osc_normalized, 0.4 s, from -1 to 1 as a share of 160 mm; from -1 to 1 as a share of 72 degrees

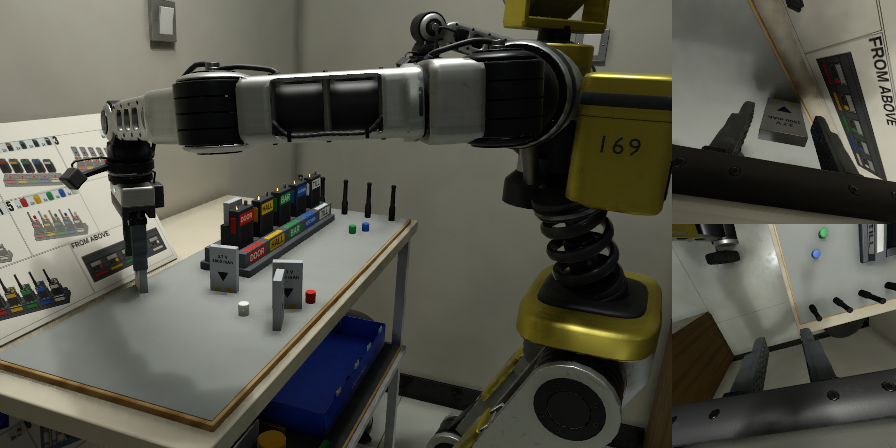R 351 -334 1039, 0 0 -100, 100 10 0, 36. L 577 258 870, 0 0 -100, 85 -52 0, 63. Base. Camera -106 835 1180, 47 -84 -28, -87 -50 4

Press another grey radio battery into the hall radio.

[0.000, 0.000, 0.000, 0.000, 0.000, 0.000, 0.34, 0.000, -0.001, -0.002, 0.000, 0.000, 0.000, 0.38, 0.000, 0.000, 0.000]
